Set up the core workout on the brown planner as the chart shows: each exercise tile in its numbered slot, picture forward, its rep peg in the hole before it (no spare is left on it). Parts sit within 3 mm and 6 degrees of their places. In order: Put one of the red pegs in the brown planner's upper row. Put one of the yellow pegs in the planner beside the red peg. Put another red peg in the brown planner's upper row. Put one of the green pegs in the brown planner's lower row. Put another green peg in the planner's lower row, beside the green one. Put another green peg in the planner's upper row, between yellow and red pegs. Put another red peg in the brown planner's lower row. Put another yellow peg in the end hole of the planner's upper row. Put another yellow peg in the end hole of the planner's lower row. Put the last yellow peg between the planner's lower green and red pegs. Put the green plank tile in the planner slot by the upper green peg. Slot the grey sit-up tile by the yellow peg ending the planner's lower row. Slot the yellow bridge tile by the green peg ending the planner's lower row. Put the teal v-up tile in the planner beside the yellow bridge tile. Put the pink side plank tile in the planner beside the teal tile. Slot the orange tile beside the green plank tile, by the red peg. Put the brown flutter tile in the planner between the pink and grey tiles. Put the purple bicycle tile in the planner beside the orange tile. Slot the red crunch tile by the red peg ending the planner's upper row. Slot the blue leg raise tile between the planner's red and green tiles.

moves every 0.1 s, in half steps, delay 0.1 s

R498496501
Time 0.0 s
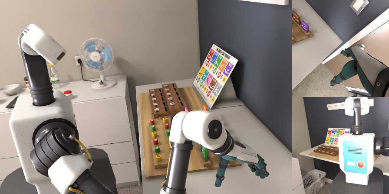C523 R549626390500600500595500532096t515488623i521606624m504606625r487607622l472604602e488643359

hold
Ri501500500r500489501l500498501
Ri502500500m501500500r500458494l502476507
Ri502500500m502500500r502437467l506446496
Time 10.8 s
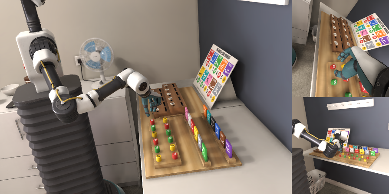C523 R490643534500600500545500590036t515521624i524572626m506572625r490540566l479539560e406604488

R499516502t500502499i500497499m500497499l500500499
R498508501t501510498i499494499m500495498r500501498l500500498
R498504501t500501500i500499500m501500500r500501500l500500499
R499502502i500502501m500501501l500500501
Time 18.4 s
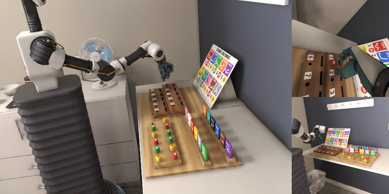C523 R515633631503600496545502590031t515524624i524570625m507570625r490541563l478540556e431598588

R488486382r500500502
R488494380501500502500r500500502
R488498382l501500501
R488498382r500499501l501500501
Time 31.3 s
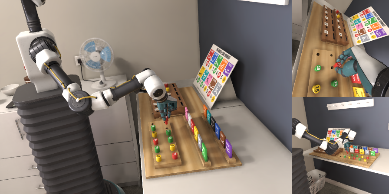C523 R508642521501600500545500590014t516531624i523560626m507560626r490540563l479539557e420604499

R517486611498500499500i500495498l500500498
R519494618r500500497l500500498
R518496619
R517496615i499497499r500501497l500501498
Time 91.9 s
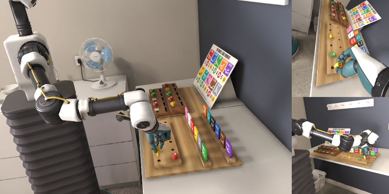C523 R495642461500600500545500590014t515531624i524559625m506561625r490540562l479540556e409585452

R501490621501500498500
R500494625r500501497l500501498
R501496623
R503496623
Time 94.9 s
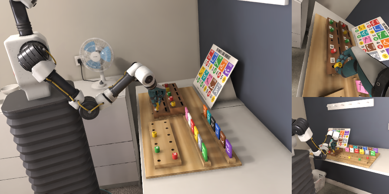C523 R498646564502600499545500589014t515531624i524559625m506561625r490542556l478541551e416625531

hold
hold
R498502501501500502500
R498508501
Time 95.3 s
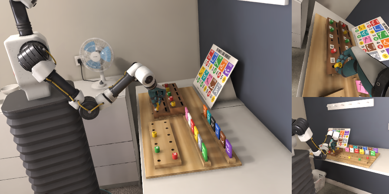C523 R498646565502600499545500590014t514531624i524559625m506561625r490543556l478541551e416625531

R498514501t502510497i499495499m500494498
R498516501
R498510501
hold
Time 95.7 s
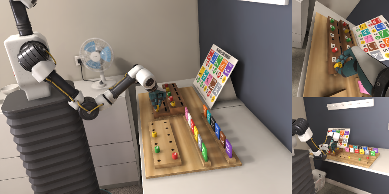C523 R498649564501600499545500590014t515531624i524559626m506561625r490543556l478541551e415626530

hold
R498506501
R498516501t500508498i499496499m500496499
R498514501t500503499i500499499m500499499
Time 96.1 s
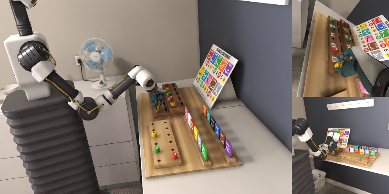C523 R498651564501600499545500590014t515531624i524559626m506561625r490543556l478541551e415626530

R498506501t500499500i500501500m500501500
Rt500497500i500503500m500503500
R498494501t500495500i500505500m500505500
R498474501t500492500i500511500m500508500r500498503l500500503
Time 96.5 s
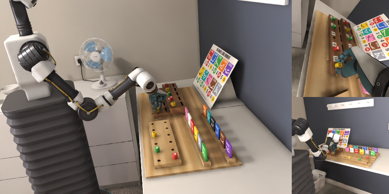C523 R498653564501600499545500589018t515529624i524561626m506563625r490543556l478541551e414626530

R497452497t500496500i500508500m500506500r500499503l500499503
R496438476m500503500r500498506l501498506
R494438446r500500504l501499503
R489454414r500500504l500500503
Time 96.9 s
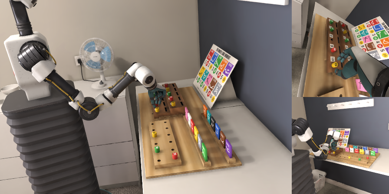C523 R497644561501600499545500589031t515524624i524570626m507570625r490541561l478540556e416625529

R487474392r500500502l500500502
R486486382r500500502
R486492380501500502500r500500502
R486496380l501500501
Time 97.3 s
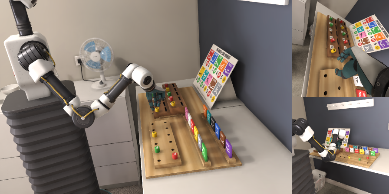C523 R495639539501600499545500590031t515524624i524570626m507570625r490541564l478540558e416624506

R488500382r500499501
R488506382
R488512389r500499501l500499501
R490524412
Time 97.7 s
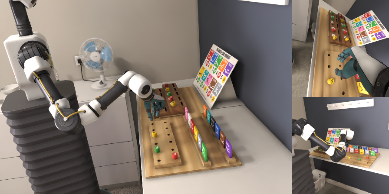C523 R493640515500600500545500590031t515524624i524570626m507570625r490540566l479540559e411613475

R492532440
R496530472
R500522492499500502500
R499512502
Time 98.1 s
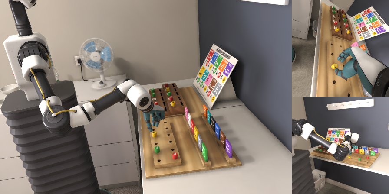C523 R492646504500600500545500590031t515524624i524570626m507570625r490540566l478539560e406604463

R499506504
hold
hold
hold
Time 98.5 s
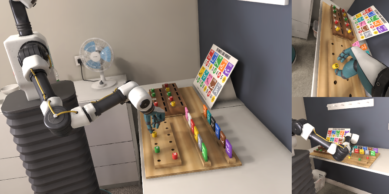C523 R492648504499600500545500590031t515524624i524570626m507570625r490540566l478539560e406606464

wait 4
R501496504
hold
hold
hold
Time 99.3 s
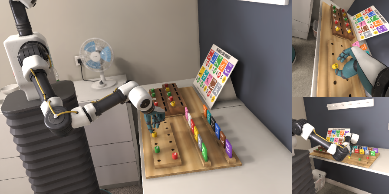C523 R492648504500600500545500590031t515524624i524570626m507570625r490540566l478539560e406606465

R499514502501500498500
R499528502t500505500i500494500m500495500
R498532501
R498522501t500505500i500494500m500495500
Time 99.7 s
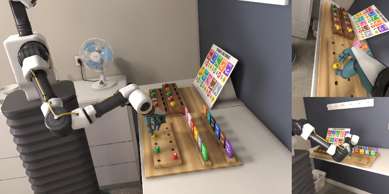C523 R492651505500600500545500590026t515526624i524567626m507567625r490540566l478539560e406607466

R498512501t500504500i500494500m500495500
Rt500504500i500494500m500495500
Rt500504500i500494500m500494500
Rt500501499i500498499m500499499
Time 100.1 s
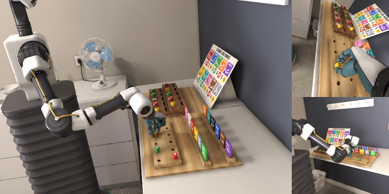C523 R492654504500600500545500590016t515530625i524560626m507562626r490540566l478539560e405609467

Rt501506498i499497498m500498498r500500499l501501499
R499494502t501511497i499496498m499497498r500500497l501500497
R499476502t501513496i499495498m499495498
R499454502t501511497r500500497l501500497
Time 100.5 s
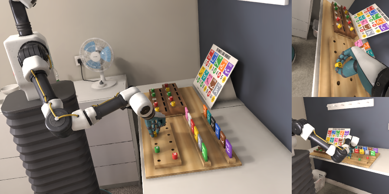C523 R492654504500600500545500590014t515531624i524560625m506561625r490540564l479539558e405609467

R498440501i499494498r500500497l501501497
R498442501
R498462501r500500497l500500498
R499484504r500501497l500500498
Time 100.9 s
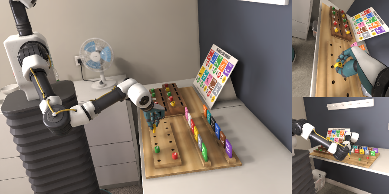C523 R492643504500600500545500590014t515532624i524560625m506561625r490540561l479540555e406604463

hold
Rr500501497l500501498
hold
B500499505
Rr500501499l500501499 B501496519
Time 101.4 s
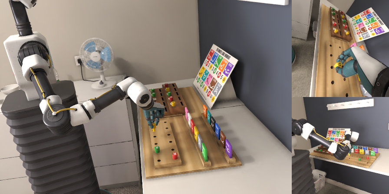C523 R492643505500600500545500590014t515532624i524560625m506561625r490541557l479540552e407603462

B503492538
B504489550
Rr500501499 B504489551
B503492541
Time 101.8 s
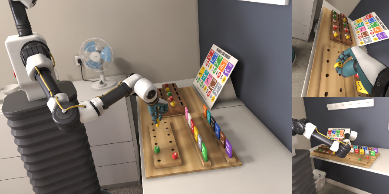C523 R498642515500600500536500593014t515532624i524559625m506561625r490542557l478541551e418603465

B502496523
hold
hold
hold
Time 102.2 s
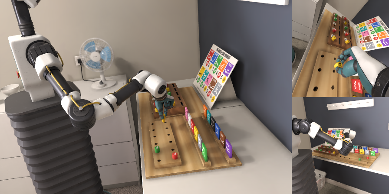C523 R504643524500600500529500596014t515532624i524559625m506561625r490542556l478541551e426603469

hold
hold
hold
hold
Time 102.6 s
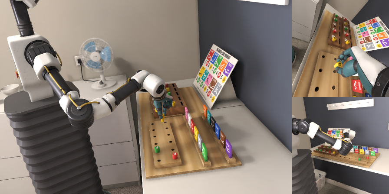C523 R503643524500600500529500596014t515532624i524559625m506561625r490542556l478541551e426603468

hold
hold
R496480513
R495466532500502500500
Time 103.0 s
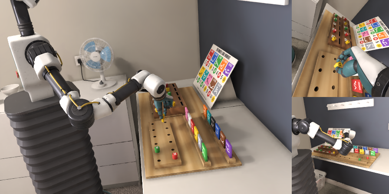C523 R503643524500600500529500596014t515532624i524559625m506561625r490542556l478541551e426603468

R492460566500504500500
R487468596500506500500
R486476615498506499500
R485484618499508498500
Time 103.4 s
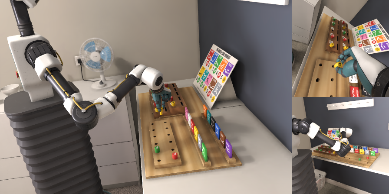C523 R502637535500600500531500595014t515532624i524559625m506561625r490542556l478541551e428609478

R485490618499508498500
R485494618500508500500
R486496617498506499500t500510497r499501500
R486498617498506499500
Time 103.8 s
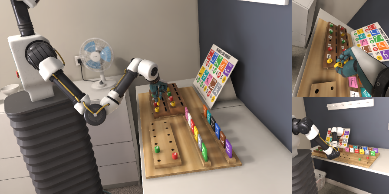C523 R500635559501600500537500593014t515532624i524559625m506561625r490542556l478541551e429623508

R484500616499508498500
R483504618499508498500
R484512616499508498500
R484522608
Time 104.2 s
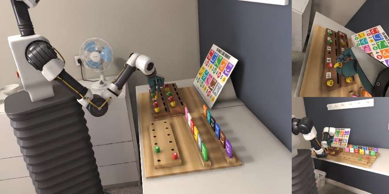C523 R497636583501600499541500591013t514532624i524559625m506561625r490543556l478541551e424625539

R488532580501504498500
R492536550501504498500
R496532520
R496522505
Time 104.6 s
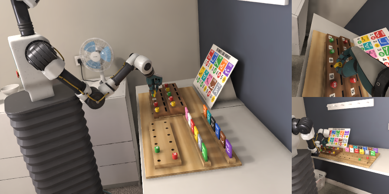C523 R496642600501600499544501590013t514532624i524559625m506561625r490543556l478541551e417622554

R498512499
R498504501
hold
hold
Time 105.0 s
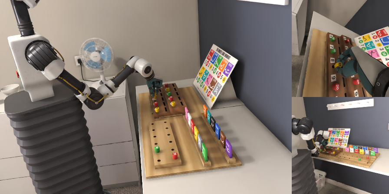C523 R496646601502600499545500590013t514532624i524559625m506561625r490543556l478541551e416623554

hold
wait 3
R496498499
hold
hold
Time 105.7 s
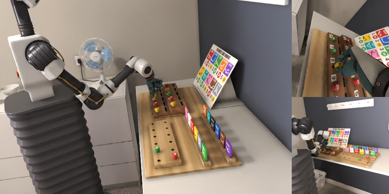C523 R495646600502600499545500590013t514532624i524559625m506561625r490543556l478541551e416623554

hold
R496502499
R496508499502500499500
R496514499
R496516501
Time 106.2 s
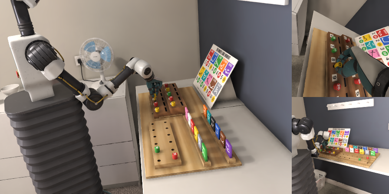C523 R495647600502600500545499590013t514532624i524559625m506561625r490543556l478541551e415624553

R496512501
hold
hold
hold
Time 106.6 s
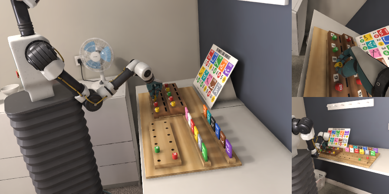C523 R495650600502600500545499590013t514532624i524559625m506561625r490543556l478541551e415625553

R498506501
R498514501t501507498i499495499m501496498
R498514501t500503500i500498500m500499500
R498506501t500499500i500501500m500501500
Rt500497500i500504500m499503500
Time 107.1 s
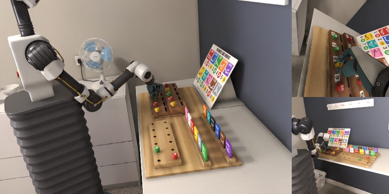C523 R495652600502600500545499590014t514531624i524559625m506561625r490543556l478541551e414625552

R498494499t500495500i500506500m500505500
R498474499t501493500i500509500m500507500r500498503l500500503
R499450496t501496500r500499503l500499503
R505430474500506500500r500498506l501498506
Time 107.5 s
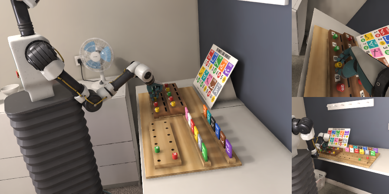C523 R495651600502600500545499590025t514526624i524566625m506566625r490543557l478541552e414625552

R515424446500512500500t500502500i499498500m500498500r500499508l501498506
R526440416500518500500t500506499i499496499m500497499r500499506
R531460397499522502500t500505500i500495500m500496500
R534480387499524502500t500502500i500499500m500499500
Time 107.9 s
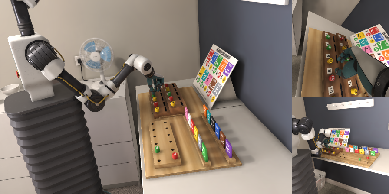C523 R498638590503600500551498586026t515526624i523567625m506567625r490540565l479539559e420625547

R534490387500524500500t501505499i500498499m500498499r500500498l500500499
R535496385500524500500t500499500i500499500m500499500r501500500l501500500
R534496387500524500500t500504500i500497500m500498500r500500499l501500499
R535496385500524500500t500498501i500502501m500501501r500500501l500500501
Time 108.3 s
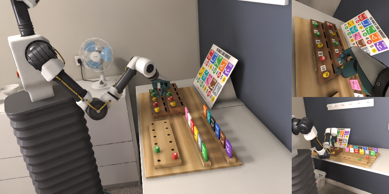C523 R506636567502600500565499576019t515531623i524564625m506565624r490541565l478539559e425626525

R534496387500524500500t500504499i500499499m500498499r500500499l500501500
R535496385500526500500t500498500i500501500m501500500r500500501l500500501
R533496389500526500500
R534496387500524500500
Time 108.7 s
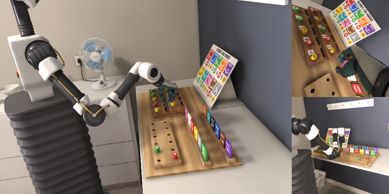C523 R513636544502600500577499564017t515532623i524564625m506564624r490541565l479539559e428621500

R536496388500524500500
R536496388500524500500
R534496387500524500500
R535496385500524500500
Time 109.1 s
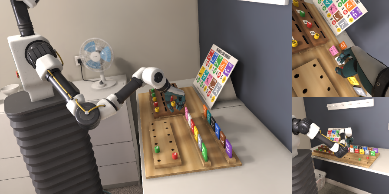C523 R520636523501600500586499552020t515530624i524565625m507564625r490540566l479539560e428610479

R536498388500526500500
R535498389500526500500
R536496388500524500500
R534496387498524499500
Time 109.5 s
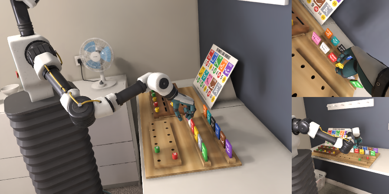C523 R528636497500600500594500534020t515530624i524565625m507564625r490540566l479539560e428599466

R535498385498524499500
R536500388500524500500
R535500391500524500500
R527506412500520500500
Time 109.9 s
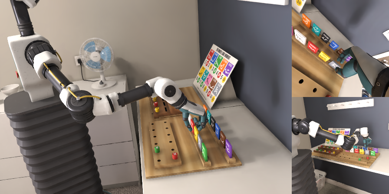C523 R535636473500600500598500518020t515530624i524565625m507564625r490540566l479539560e431593465

R518512436498516499500
R509514467
R500516492
R497510503
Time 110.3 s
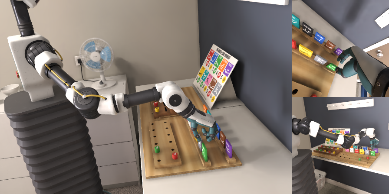C523 R540639459500600501600500506020t515530624i524565625m507564625r490540566l479539560e436592469

R495504503
hold
hold
hold
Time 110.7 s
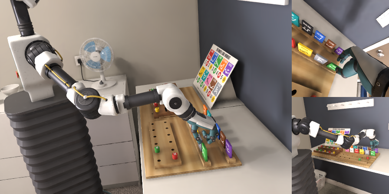C523 R540641459500600500600500506020t515530624i524565625m507564625r490540566l479539560e436593470

R497496503
R497500503
R497518503
R497536503t500503500i500496500m500496500
R497538503
R497524503i500496500m500496500
